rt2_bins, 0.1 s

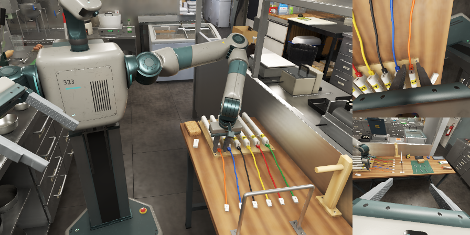R 556 -80 439, 33 72 -61, 90 -43 -2, 128. L 231 523 34, -26 5 -97, -20 -98 0, 36. Camera 1050 -8 745, -81 31 -49, 36 93 0

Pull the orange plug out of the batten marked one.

0 128 128 128 128 128 128 0 128 128 128 128 128 128 184
